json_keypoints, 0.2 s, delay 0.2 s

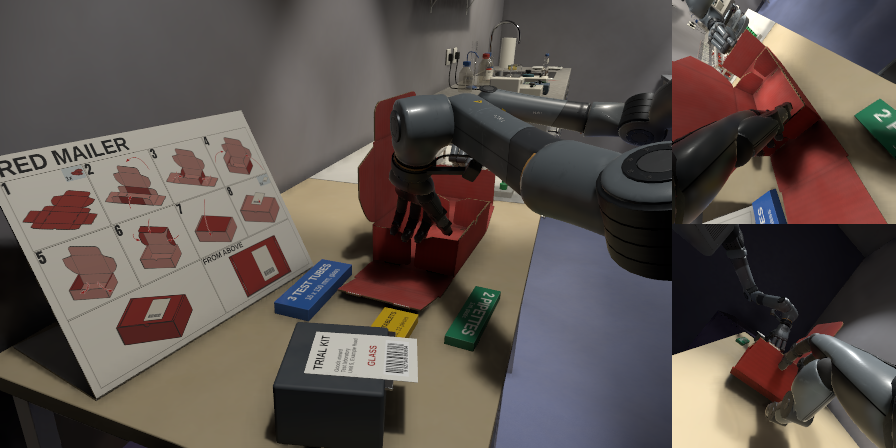R 550 -268 83, 3 65 -76, 5 76 65, 34, tips 17 12 124, 27 81 125, 6 44 75, -13 40 67. L 570 116 65, 19 23 -95, -7 97 22, 0, tips 66 -95 80, 27 -81 105, 6 -84 111, -16 -79 106. Base. Camera 354 868 404, 39 -85 -36, -91 -41 -1
{"right": {"points": [546.2, -345.8, 174.7, 548.9, -288.7, 65.8, 551.5, -247.9, 100.4], "thumb": [16.5, 12.1, 123.7], "index": [26.6, 80.5, 125.0], "middle": [5.6, 43.8, 74.7], "ring": [-13.1, 40.3, 66.5]}, "left": {"points": [547.8, 87.8, 180.0, 569.5, 125.4, 67.7, 571.0, 105.9, 63.2], "thumb": [66.4, -95.0, 79.6], "index": [27.2, -80.9, 104.7], "middle": [5.6, -84.2, 110.9], "ring": [-15.8, -79.0, 105.6]}, "base": [0.0, 0.0, 0.000]}

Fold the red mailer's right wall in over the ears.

{"right": {"points": [550.7, -309.8, 160.7, 554.7, -240.0, 59.5, 557.1, -203.6, 99.1], "thumb": [16.6, 11.6, 123.7], "index": [26.7, 80.1, 125.0], "middle": [5.6, 43.9, 74.0], "ring": [-13.3, 40.3, 65.9]}, "left": {"points": [551.1, 88.6, 169.3, 570.9, 130.0, 58.0, 572.5, 110.7, 52.9], "thumb": [66.4, -94.9, 79.7], "index": [27.2, -82.1, 105.4], "middle": [5.6, -86.2, 111.9], "ring": [-16.1, -79.1, 105.6]}}
